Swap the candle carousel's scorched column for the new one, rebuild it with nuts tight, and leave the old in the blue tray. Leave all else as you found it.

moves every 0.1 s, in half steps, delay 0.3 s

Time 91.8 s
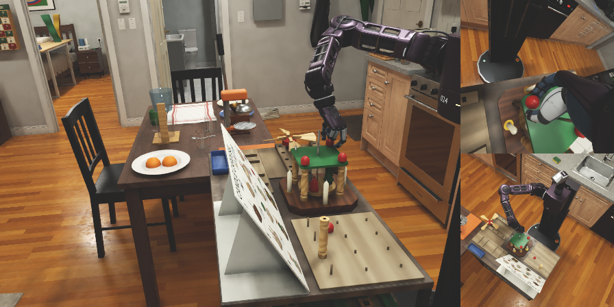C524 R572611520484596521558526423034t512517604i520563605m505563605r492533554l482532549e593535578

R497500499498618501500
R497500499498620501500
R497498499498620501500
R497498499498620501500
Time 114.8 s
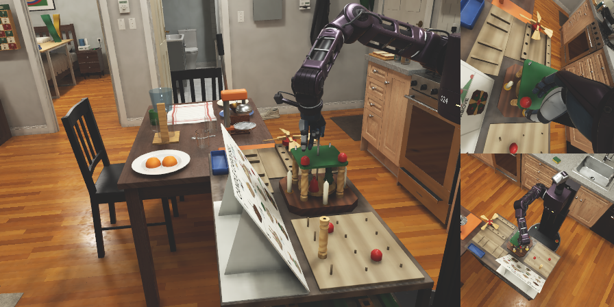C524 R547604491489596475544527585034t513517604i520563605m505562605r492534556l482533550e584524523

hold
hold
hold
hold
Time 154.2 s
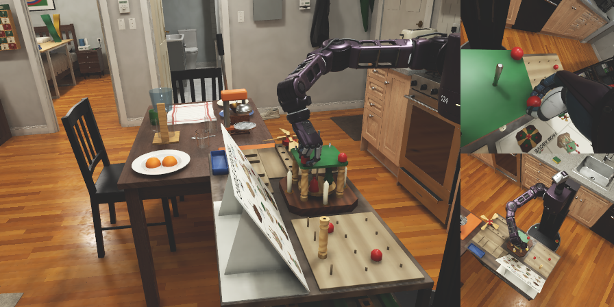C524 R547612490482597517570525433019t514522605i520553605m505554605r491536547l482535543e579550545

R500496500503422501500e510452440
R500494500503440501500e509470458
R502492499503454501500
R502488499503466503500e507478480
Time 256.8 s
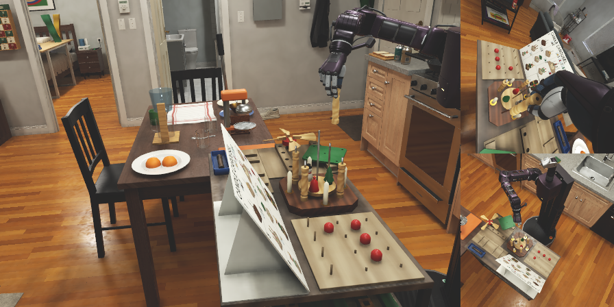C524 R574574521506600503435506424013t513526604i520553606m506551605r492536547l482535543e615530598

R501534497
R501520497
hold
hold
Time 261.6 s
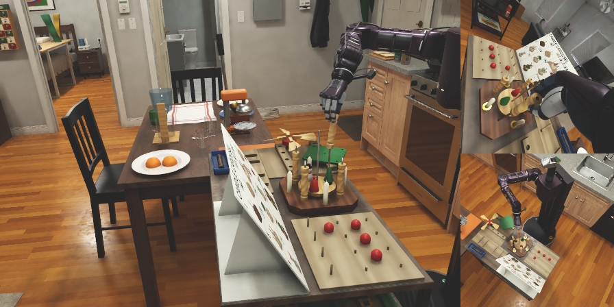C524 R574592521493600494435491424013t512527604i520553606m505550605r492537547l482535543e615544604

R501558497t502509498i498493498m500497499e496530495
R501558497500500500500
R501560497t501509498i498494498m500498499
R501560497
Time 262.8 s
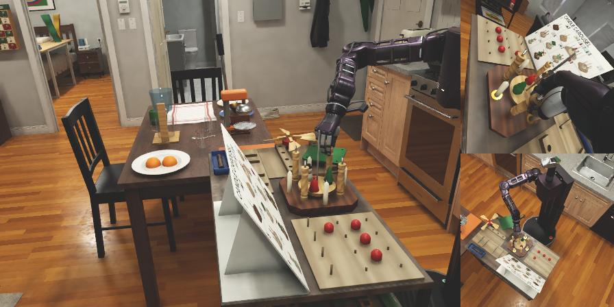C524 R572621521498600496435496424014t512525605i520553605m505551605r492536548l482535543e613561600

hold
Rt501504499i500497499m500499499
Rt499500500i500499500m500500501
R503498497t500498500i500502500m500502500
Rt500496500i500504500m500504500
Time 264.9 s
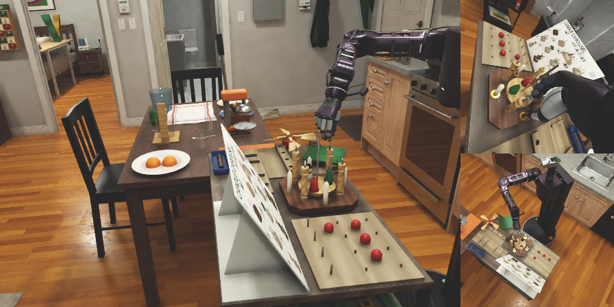C524 R573607525501600504441504420027t512519605i520559605m505559605r492533555l482532550e613548601

R529500566546448492500
R529504560540442499500
R531508554536438505500e509464501
R531510550530436509500e514460507
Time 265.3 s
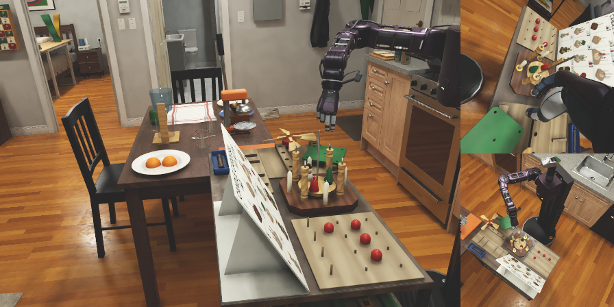C524 R577604540507593537469537413027t512519605i520559605m505559605r492533555l482533550e613540600

R531514546525436514500e518468518
R532516541519434516500
R531518539518434517500
R530518535514434518500e525506546
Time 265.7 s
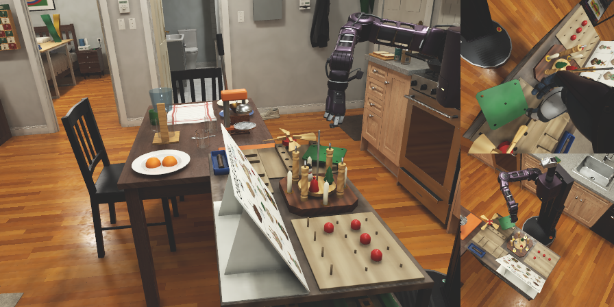C524 R582605551488582556500557418027t512519605i520559605m505559605r492533555l482533550e615534601

R530518535514434518500e527514551
R530518535512434519500e533514554
R528520536512434519500e536508552
R526520537514434518500
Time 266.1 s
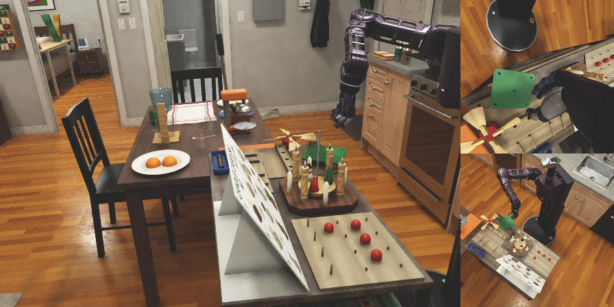C524 R587608561449569551530570435027t512519605i520559605m505559605r492533555l482533550e619533609

R526520537514434518500
R526520537512434519500e565536571
R527520539512434519500e585560582
R525518541513434521500e599562579
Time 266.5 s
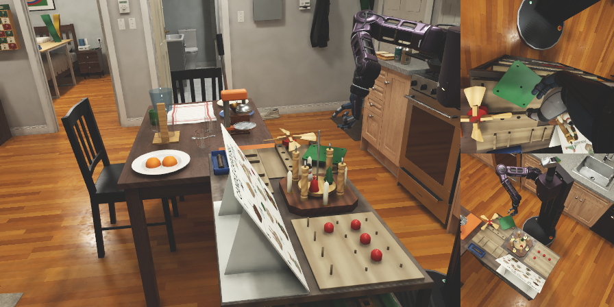C524 R591612568422557525545580460027t512519605i520559605m505559605r492533555l482533550e627535619

R521518541513434521500e608554570
R520522537513434521500e610548557
R517532541510434524500e603532542
R515544543505436528500e589518528
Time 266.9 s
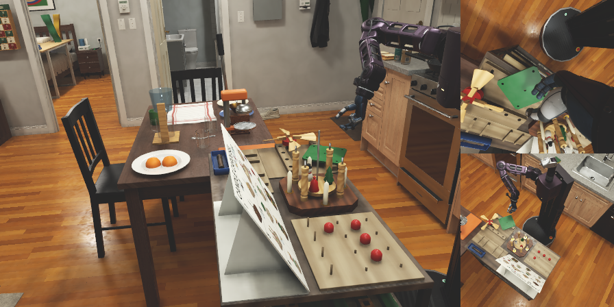C524 R596615574412546494547587485027t512519605i520559605m505559605r492533555l482533550e643544635

R507564543494442533500e568528518
R498588544481450538500
R494598539473460539500
R495592530474468532500
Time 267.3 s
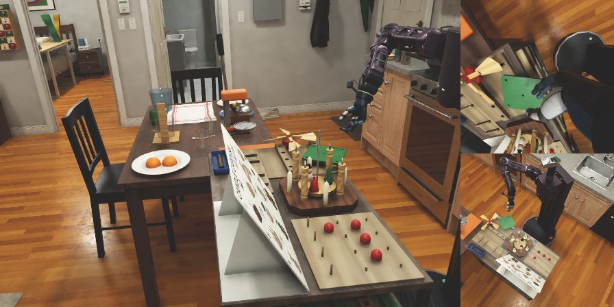C524 R600622583418532452530595512027t512519605i520559605m505559605r492533555l482533550e662551644

R495574513481480523500
R489550494489490511500
R488528487
R492510490
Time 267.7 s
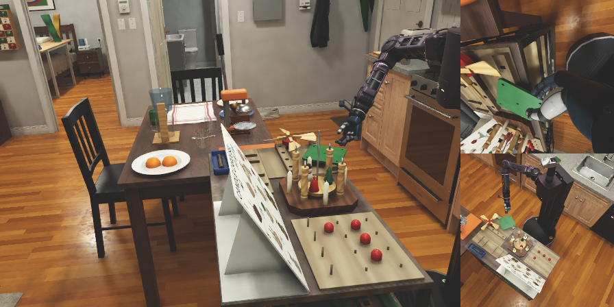C524 R600637590430506428505600503027t512519605i520559605m505559605r492533555l482533550e668565644

hold
hold
hold
hold
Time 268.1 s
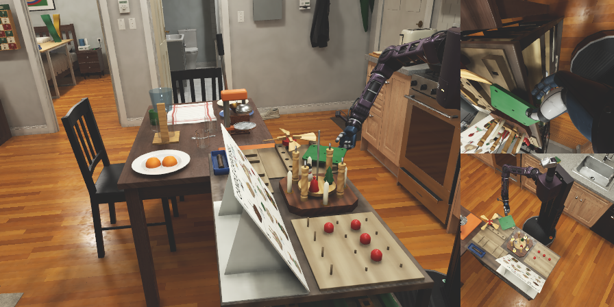C524 R598646590436496424497600497027t512519605i520559605m505559605r492533555l482533550e666573642

hold
hold
R497500499
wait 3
R491498489t500504500i499498500m500499500
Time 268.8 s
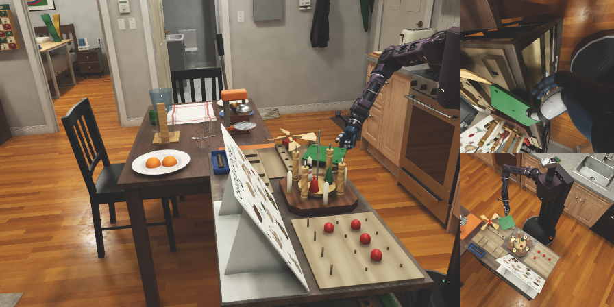C524 R598646589435496424498600497027t512519605i520559605m505559605r492533555l482533550e666573642

R479500480t501508498i499496499m500496499r500501499l501500498
R474500474t500503500i500498500m500499500r500501500l501500500
R473500472t500506498i500497499m500497499r500501499l500500499
R478500472t500499500i501500500m500499500r500500501l500500501
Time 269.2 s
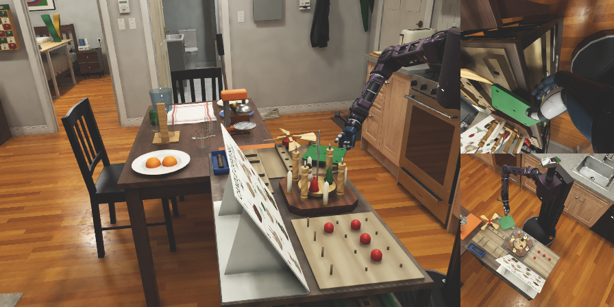C524 R597646588435496424498600497025t512521605i520558605m505559605r492533555l482533550e665573642

R481500475t500505499i500497499m500497499r500500499l500500499
R489498483r500500498l500500498
hold
Rt500496501i500502501m500501501r500500502l500500501
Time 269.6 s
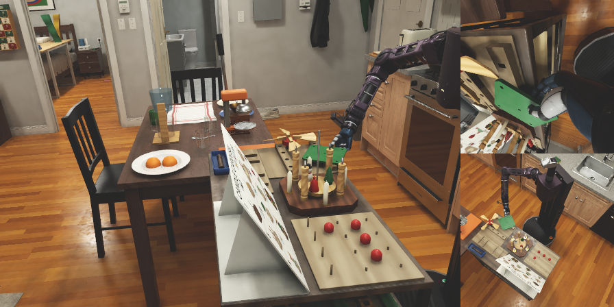C524 R592646584435496424498600497017t513526603i520555605m505556605r492534554l482533549e660575640

Ri500503501r500500502
R499500498t500495501i500504501
Rt500503501i500498501m500496501r500500501l500500501
Rm500495500
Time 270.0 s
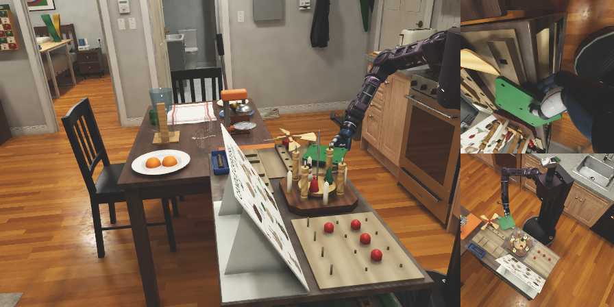C524 R591646582435496424498600497014t513527604i520553604m506555605r492534554l482533549e659576639

Rt500505500i501497501m500495500
Rt500506500i500495500m500494500
Rt500505500i500494500m500495500
Rt500505500i500494500m500494500
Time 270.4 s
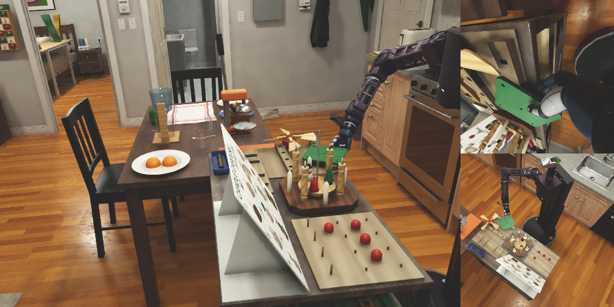C524 R590646582435496424498600497012t513528605i520552606m506551605r492534555l482533550e659576639

Rt500502499i500497499m500498499
Rt502523490i498489495m499489494r500500499l500500499
Rt506540474i495481489m498481487r500500497l500500498
Rt509548459i494474484m497475482l501500498
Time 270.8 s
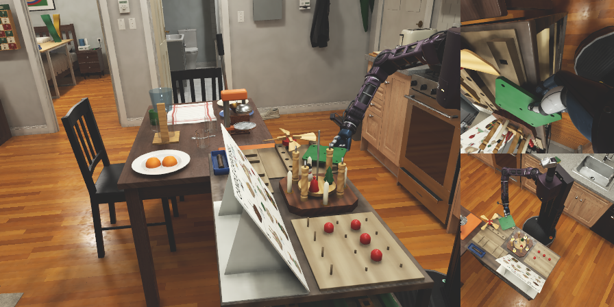C524 R590646582435496424498600497005t513530605i520548606m506548606r492534555l482533550e659576639

R499494498t509547460l501500498
R499488498r499500498l501500498
R501482497i494474484m497475482r499500498
R501480497i494473484r500500498l500500498
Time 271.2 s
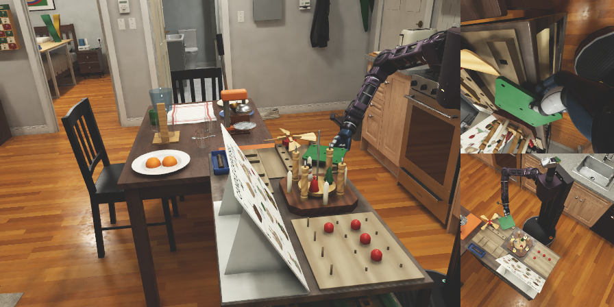C524 R590646582435496424498600497001t513533604i520546605m505547605r492534553l482533548e659576639

R501478497
R501480497t509545461r500500498l500500498
R501484497
hold
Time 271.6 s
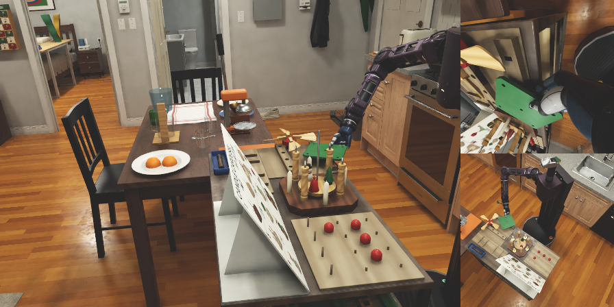C524 R590642582435496424498600497001t513533604i520547605m506547605r492534551l482533546e659573640

Rt509545462i494473483r500501498l500501499
hold
hold
R500476500501498502500
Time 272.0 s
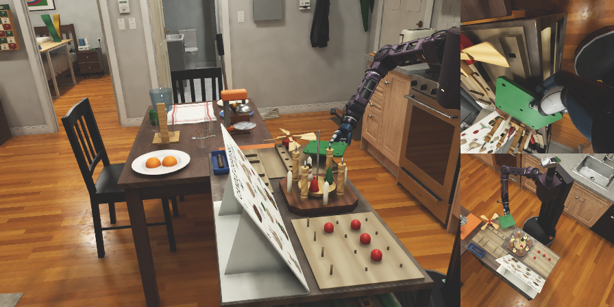C524 R590640582435496424498600497001t513533604i520547605m506547605r492534549l482533544e660571641

R497448499503496501500
R491418495507492501500t508545462r500501499l500501499
R483400485507486501500
R468398468504482500500
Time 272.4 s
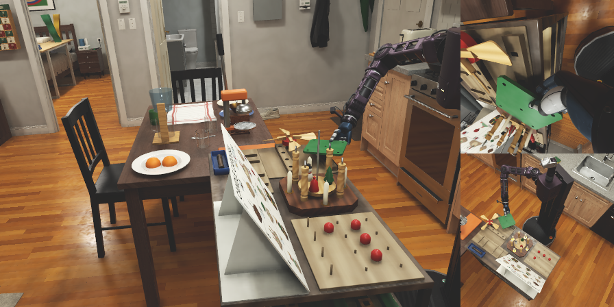C524 R590639582436496424498600497001t514533604i520547605m506547605r492535548l482534544e660570641

R453406452502480499500
R443416439502478499500
R439420436502476499500
R441422433500476500500
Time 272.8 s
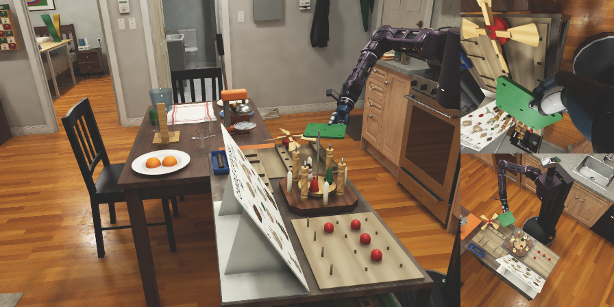C524 R587621579442499418497600500001t514533604i520547605m506547605r492535547l482535543e654552641

R444424430498476501500e441448444
R446430420499478503500e447470448
R453442411501478502500e448482448
R461460399500480500500e445490440
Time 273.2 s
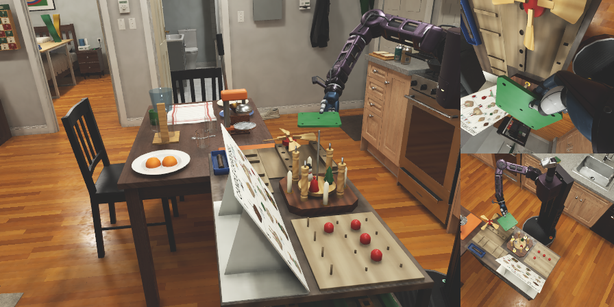C524 R575604567456500410498600501001t514533604i520547605m506547605r492535547l482535543e639535630

R469472392500482500500
R474482388500484500500
R480486392500486500500
R486496408498490501500
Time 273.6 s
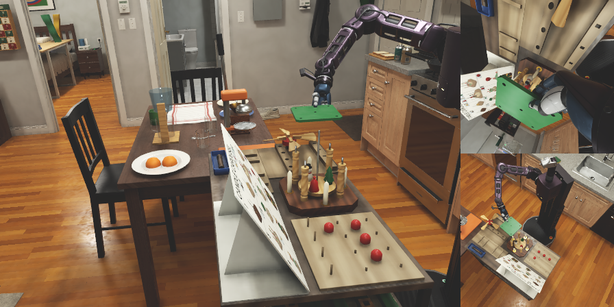C524 R566592549471499404497600500001t514533604i520547605m506547605r492535547l482535543e627530619

R496504431499494503500
R501512450
R504512462
R504510477500500500500
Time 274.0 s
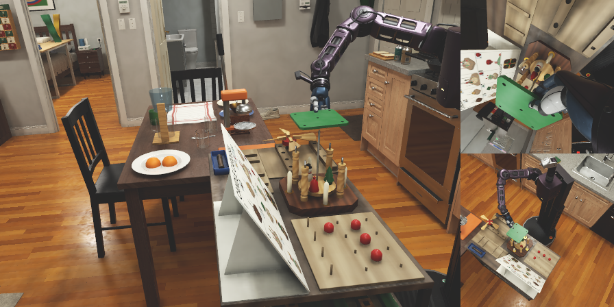C524 R561590526481499402497600500001t514533604i520547605m506547605r492535547l482535543e617530604

hold
R501500497
hold
hold
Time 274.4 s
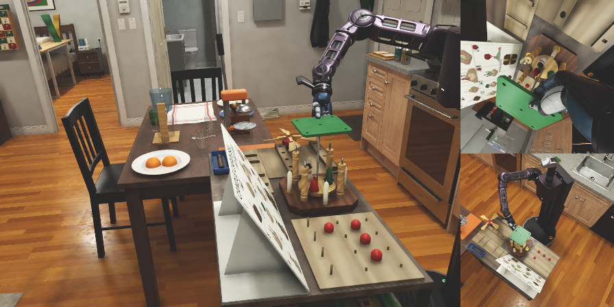C524 R561592520482499402497600500001t514533604i520547605m506547605r492535547l482535543e614533599

hold
hold
R503498497t507545463r499501500
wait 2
R503506497
R501512497499502503500
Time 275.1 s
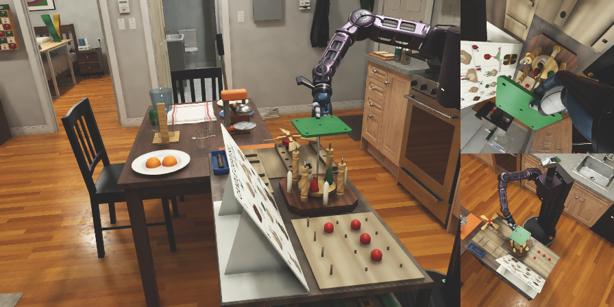C524 R561592520482499402497600500001t513533604i520547605m506547605r492536547l482535543e614533599

R501516497
R502514499501502502500
R502514499
R503512497
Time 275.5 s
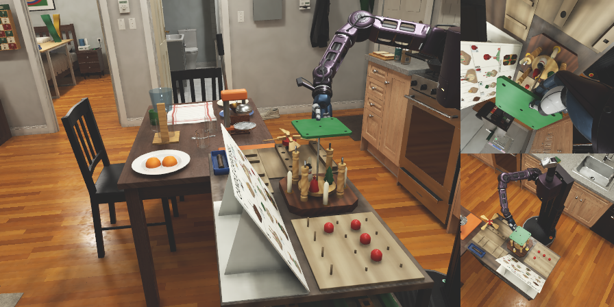C524 R561594520481499402496600500001t513533604i520547605m506547605r491536547l482535543e614534599

hold
hold
R501500497
hold
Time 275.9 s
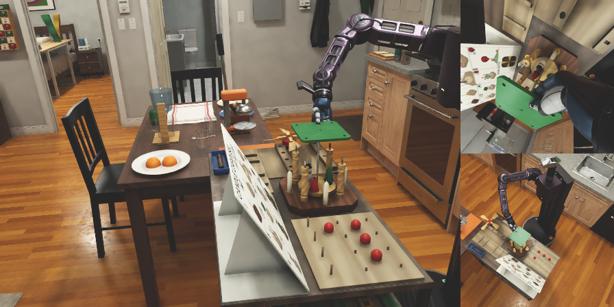C524 R561597520481499402495600500001t513533604i520547605m506547605r491536547l482535543e614536600

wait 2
R501510497
R501522497499498498500
R501534497
R502540499
R502544499
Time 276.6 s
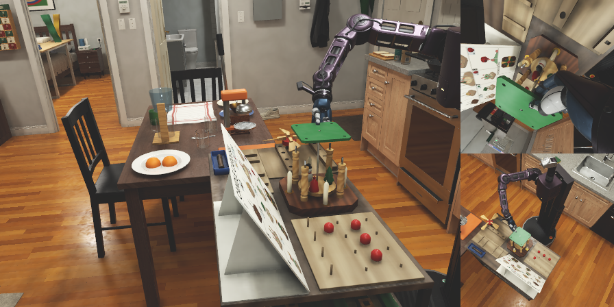C524 R561598520481499402495600500001t513533604i520547605m506547605r491536547l482535543e613537599

R501542497
R501534497
R503522497
R501514497
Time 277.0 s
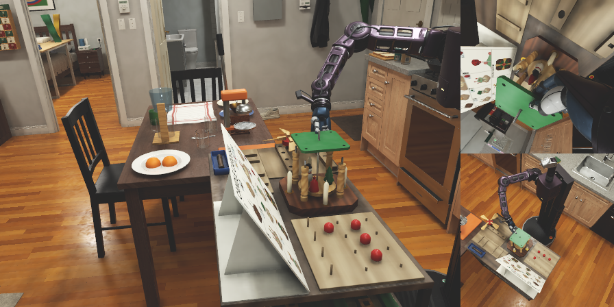C524 R561605520482499402496600500001t513533604i520547605m506547605r491536547l482535543e612544599

R501514497
R501514497
R503512497
hold
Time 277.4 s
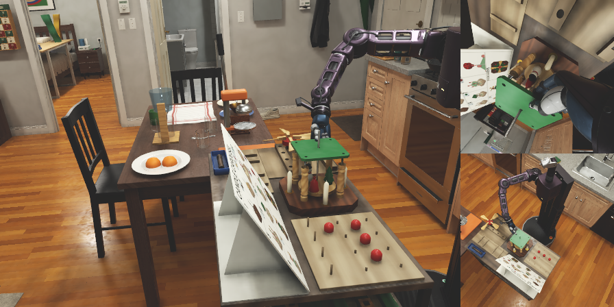C524 R561611520482499402496600500001t513533604i520547605m506547605r491536547l482535543e612549599

hold
hold
hold
hold
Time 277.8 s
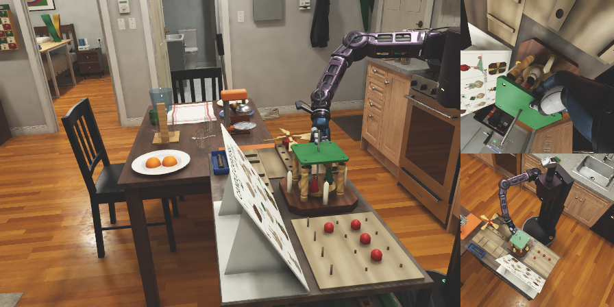C524 R561614520482499402496600500001t513533604i520547605m506547605r491536547l482535543e612551599

R501506497
R502510499
R502512499
R501510497
R501512497
R501510497
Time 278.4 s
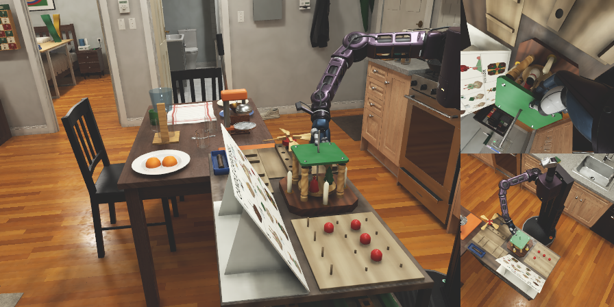C524 R561615520482499402496600500001t513533604i520547605m506547605r491536547l482535543e612552599

hold
Rt507545464i494472483
R503500497
hold
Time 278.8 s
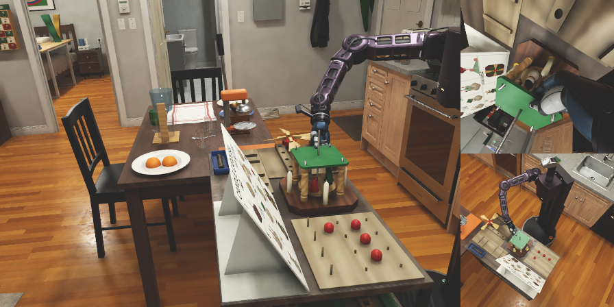C524 R561618520482499402497600500001t513533604i520547605m506547605r491536547l482535543e612554598

hold
Rt505541471i495476486m498478486
Rt501520491i498489495m499490495
R501500497t500499500i500501500m500501500
Rt500497500i500503500m500503500
Rt500496500i500505500m500505500
Rt500492500i500509500m500509500r500498502l500499502
Rt500492500i500507500m500507500r500498503l501498503
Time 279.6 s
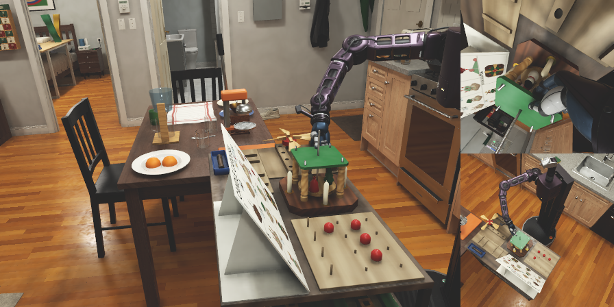C524 R561618520482499402496600500005t513531604i520548605m506548605r491536547l482535543e612554598

Rt500495500i500503500m500504500r500498506l501498504
R502500499t500499500l500499502
R505500513l500500501
R509500533r500500502l500500501
